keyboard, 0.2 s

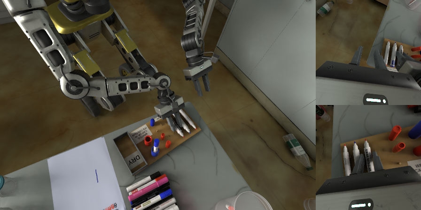R 107 644 301, 35 79 -50, -83 1 -56, 25. L 220 560 429, 38 77 -52, -81 0 -59, 34. Base. Camera 670, 4 85 53, 100 -4 0

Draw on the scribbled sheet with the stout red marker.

R> d1 f1 s1
